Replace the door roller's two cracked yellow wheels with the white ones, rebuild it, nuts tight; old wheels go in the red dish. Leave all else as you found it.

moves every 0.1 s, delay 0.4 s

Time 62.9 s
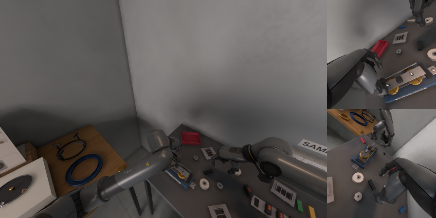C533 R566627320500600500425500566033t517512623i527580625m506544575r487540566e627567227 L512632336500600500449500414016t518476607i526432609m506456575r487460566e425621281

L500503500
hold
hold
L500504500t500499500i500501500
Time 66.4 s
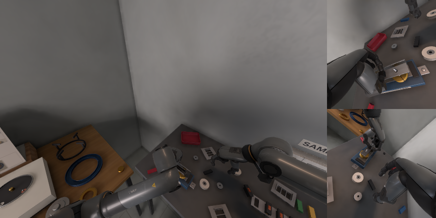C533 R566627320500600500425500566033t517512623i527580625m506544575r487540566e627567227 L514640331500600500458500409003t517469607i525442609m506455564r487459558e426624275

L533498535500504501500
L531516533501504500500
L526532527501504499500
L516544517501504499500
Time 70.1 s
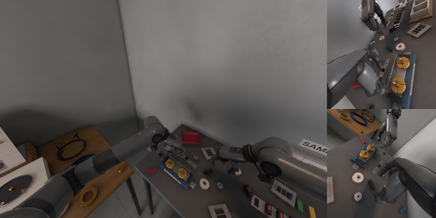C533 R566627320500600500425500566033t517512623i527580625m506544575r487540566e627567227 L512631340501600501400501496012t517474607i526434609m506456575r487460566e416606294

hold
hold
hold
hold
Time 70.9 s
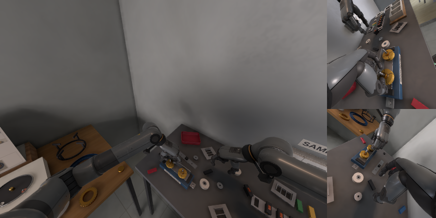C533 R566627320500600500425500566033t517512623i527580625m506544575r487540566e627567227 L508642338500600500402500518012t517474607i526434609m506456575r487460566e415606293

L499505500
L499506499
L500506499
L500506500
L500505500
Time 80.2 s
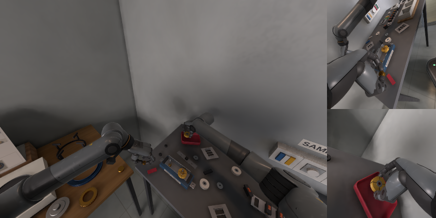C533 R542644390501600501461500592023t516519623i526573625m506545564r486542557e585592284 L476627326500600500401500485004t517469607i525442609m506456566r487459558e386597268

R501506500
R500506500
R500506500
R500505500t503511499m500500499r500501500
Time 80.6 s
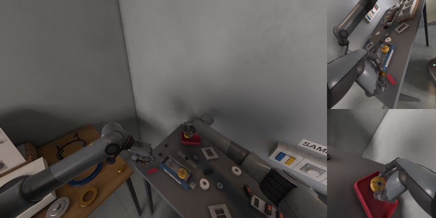C533 R542645390501600501461500592023t516519623i526573625m506545564r486542557e585593284 L476627326500600500401500485004t517469607i525442609m506456566r487459558e386597267

R500505500
R500506500
R501506499 Lt501496499i500505497m500499499r500499499
R501505499
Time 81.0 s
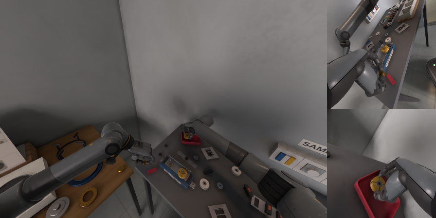C533 R542648390501600501461500592023t516519623i526573625m506545564r486542557e584593284 L476627326500600500401500485004t517469607i525442609m506456566r487459558e387597267

R500505500
R499506500
R499506500
R500505500
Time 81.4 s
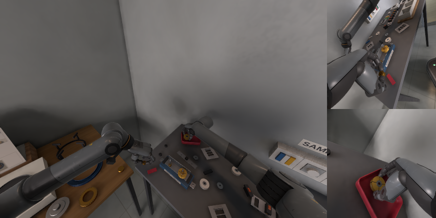C533 R543651390501600501461500592024t517519624i526573625m506545563r486543557e583594284 L476627326500600500401500485004t517469607i525442609m506456565r487458558e387597267

R500504500
R500500500
hold
hold
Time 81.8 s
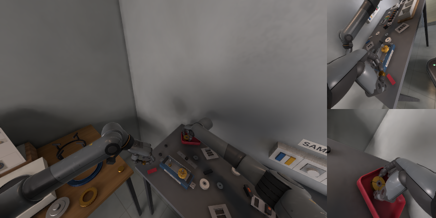C533 R542653390501600501461500592023t517519624i526573625m506545563r486543557e583595284 L476627326500600500401500485004t517469607i525442609m506455565r487458558e387597267

hold
hold
hold
R500499500t501506499i500494499
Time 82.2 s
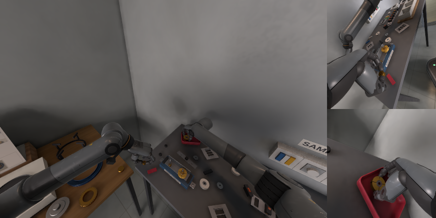C533 R542653390501600501461500592024t517519624i526573625m506545563r486543557e582595284 L476627326500600500401500485004t517469607i525442609m506455565r487458558e386597267

Rt500501500i500499500
R501499500t500499500i500501500
R501497500t500499500i500501500
R500492500t500498500i500502500
R499487500t500497500i500502500
R500484500t500495500i500505500m500499504r500499503
R501482499t500496500m500499507r500499505
R503474497500499500500t500498500m500499509r500499505
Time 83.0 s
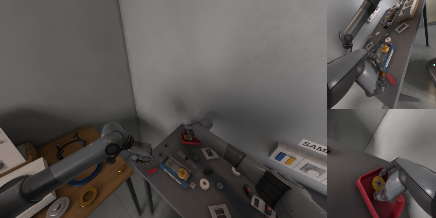C533 R543652390501600501461500592026t517517624i526575625m506545563r486543557e583595284 L476627326500600500401500485004t517469607i525442609m506455565r487458558e386597267

R506467493499498500500m500500506r500499505
R515466484500498500500m500500504r500499504
R524470475500497500500m500501503r500499504
R531480468499497500500
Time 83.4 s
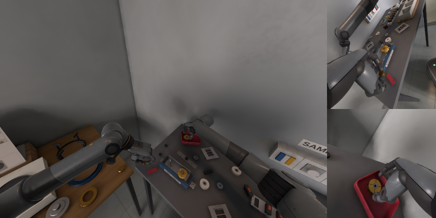C533 R543645389501600501461500592032t517512624i527579625m506543568r487542560e586592283 L476627326500600500401500485004t517469607i525442609m506455565r487458558e387597267

R535489465499497500500
R536497463499497500500e535496464
R537500463499496500500
R536501463
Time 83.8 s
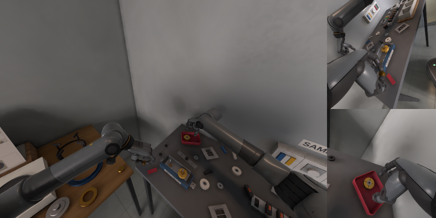C533 R549632383501600501458499591033t517512624i527580625m506543574r487541565e595590279 L476627326500600500401500485004t517469607i525442609m506455565r487458558e387597267

R536501463500497501500
R537501463500496500500
R537501463499497500500
R537502463499497500500
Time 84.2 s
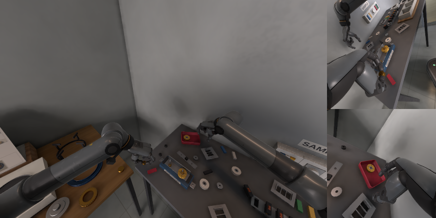C533 R564629368501600501454500589033t517512624i527580625m506544575r487541566e609589264 L476627326500600500401500485004t517469607i525442609m506455565r487458558e386597267

R536504463499497500500
R535510464499497500500
R532519468499497500500
R525531475499497500500
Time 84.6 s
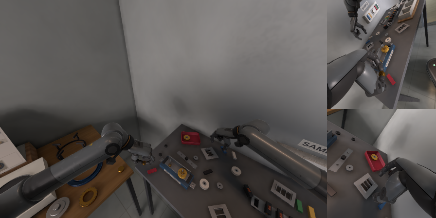C533 R581630350501600501450499587033t517512624i527580625m506544575r487541566e622583241 L476627326500600500401500485004t517469607i525442609m506455565r487458558e386597267

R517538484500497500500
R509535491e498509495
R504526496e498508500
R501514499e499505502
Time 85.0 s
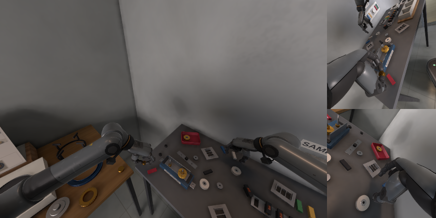C533 R594634336501600501446500584033t517512624i527580625m506544575r487541566e625577230 L476627326500600500401500485004t517469607i525442609m506455565r487458558e386597268

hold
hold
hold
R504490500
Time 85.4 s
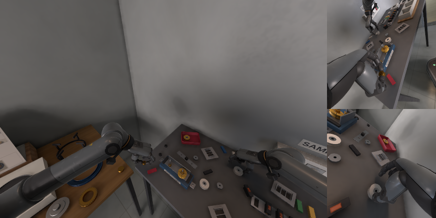C533 R599649331500600501444500583033t517512624i527580625m506544575r487541566e624580226 L476627326500600500401500485004t517469607i525442609m506455565r487458558e386597267

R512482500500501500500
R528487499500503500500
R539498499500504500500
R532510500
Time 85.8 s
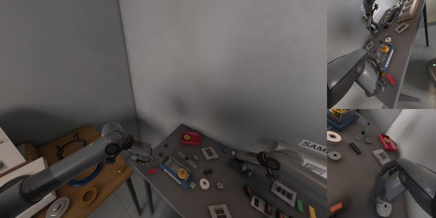C533 R599649331501600501444500583033t517512624i527580625m506544575r487541566e625580226 L476627326500600500401500485004t517469607i525442609m506455565r487458558e386597268

R518518500499501500500
R507514500499501500500
hold
hold
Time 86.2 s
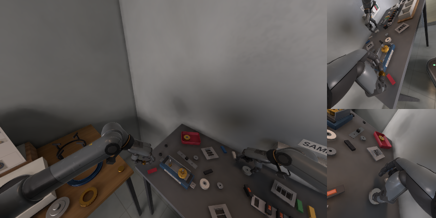C533 R610644331501600501447500585033t517512624i527580625m506544575r487541566e626576225 L476627326500600500401500485004t517469607i525442609m506455565r487458558e387597268

hold
R500506499
R499511499
R499511500
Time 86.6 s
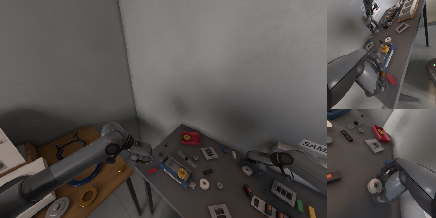C533 R615649331500600500448500586033t517512624i527580625m506544575r487541566e625579226 L476627326500600500401500485004t517469607i525442609m506455565r487458558e386597267

R500507500
R500504500
hold
hold
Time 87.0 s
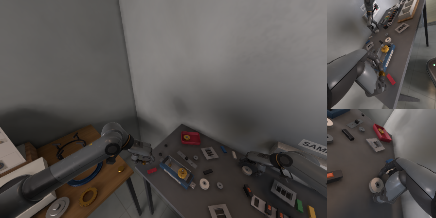C533 R614652331501600500448500586033t517512624i527580625m506544575r487541566e624580226 L476627326500600500401500485004t517469607i525442609m506455565r487458558e386597268

hold
Rt500505500i499495500
R500500500
Ri500495500
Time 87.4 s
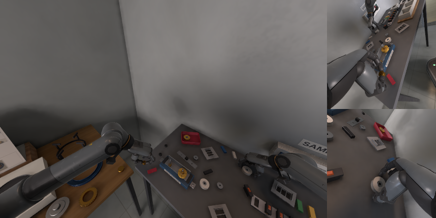C533 R614654331500600500448500586033t517512624i527580625m506544575r487541566e624582226 L476627326500600500401500485004t517469607i525442609m506455565r487458558e386597268

Rt500504500i499494500
Rt500504500i499494500
Rt500501500i500498500
Rt501505499i500495499m500500499r500500499
Rt501509499i499491498m500500497r500500497
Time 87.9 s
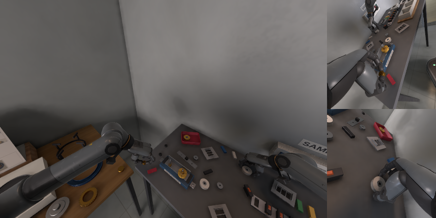C533 R614654331501600500448500586026t517516624i526575625m506544575r487541566e624582226 L476627326500600500401500485004t517469607i525442609m506455565r487458558e386597268

R500497500t501511498i499490497
R500490500m500500497r500500497
R498476500500499500500t501513498i499489498m500500497r500500497
R495464500500497500500t502512498m500500497
R487457500500496500500i499488498m500500497r500500497
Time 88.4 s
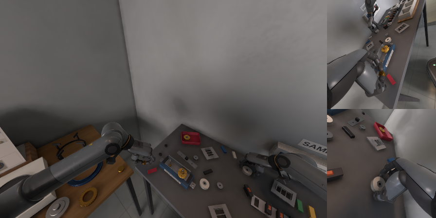C533 R614654331500600500448500586024t516517624i526572625m506544572r487541564e624581226 L476627326500600500401500485004t517469607i525442609m506455565r487458558e386597267

R475456501500496500500
R462466501500496500500m500500497r500501497e503483501
R453479502500496501500
R448490503500496501500m500500497r500501498
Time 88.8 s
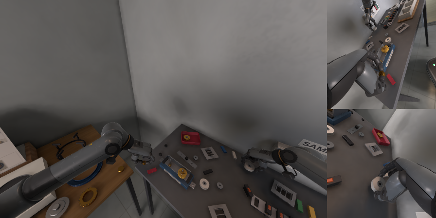C533 R613642331501600500446500584023t516518623i526572625m506544569r487541561e625577225 L476627326500600500401500485004t517469607i525442609m506455565r487458558e386597268

R446497503500496500500
R445500503500496500500
R444500503500496501500
R445500503500496501500
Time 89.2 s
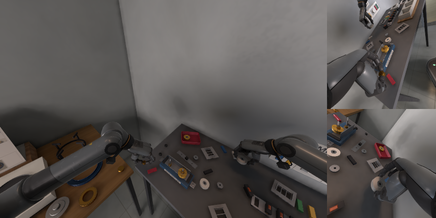C533 R596629332500600501441500581023t516518623i526572625m506544566r487542558e627570226 L476626326500600500401500485004t517469607i525442609m506455565r487458558e387597268

R445500503500496500500m500501499r500501499
R446500503500496500500
R445500502501496500500
R445500502501496501500
